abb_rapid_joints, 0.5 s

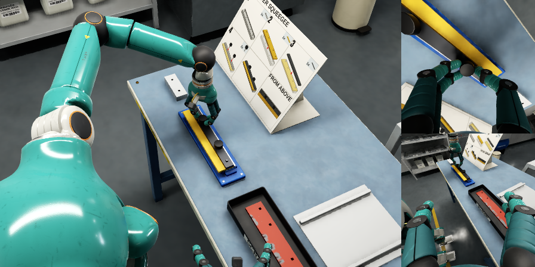R joints 29 31 -3 143 76 -82 80, 335 -46 242, 24 86 -45, 96 -26 2, 126, tips 0 -75 146, 12 74 147, -12 74 147. L joints 45 94 -49 101 -87 71 159, 394 481 71, 1 -1 -100, -76 65 -1, 21, tips 0 19 146, 12 -20 147, -12 -16 147. Torso joints 473. Base. Camera 178 -422 1120, 14 62 -77, 98 -22 1
T_ROB_R: MoveAbsJ [29.3,31.4,-3.2,142.8,76.3,-81.9,79.6], vmax, fine, tool0;
T_ROB_R: g_MoveTo 126.1;
T_ROB_R: Set_thumb [0.0,-74.9,145.6];
T_ROB_R: Set_index [11.5,73.6,146.7];
T_ROB_R: Set_middle [-11.5,73.6,146.7];
T_ROB_L: MoveAbsJ [44.8,94.2,-49.4,100.7,-86.5,71.4,159.2], vmax, fine, tool0;
T_ROB_L: g_MoveTo 20.6;
T_ROB_L: Set_thumb [0.0,19.3,145.7];
T_ROB_L: Set_index [11.5,-20.4,146.7];
T_ROB_L: Set_middle [-11.5,-16.3,147.0];
Set_torso [472.9];
Set_base [0.0,0.0,0.0];

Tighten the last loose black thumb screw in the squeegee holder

T_ROB_R: MoveAbsJ [29.3,31.4,-3.2,142.9,76.2,-81.9,79.6], vmax, fine, tool0;
T_ROB_L: MoveAbsJ [43.6,93.9,-47.8,100.7,-86.8,71.6,96.6], vmax, fine, tool0;
T_ROB_L: g_MoveTo 3.8;
T_ROB_L: Set_thumb [0.0,7.6,142.4];
T_ROB_L: Set_index [11.5,-9.9,143.9];
T_ROB_L: Set_middle [-11.5,-10.7,144.4];
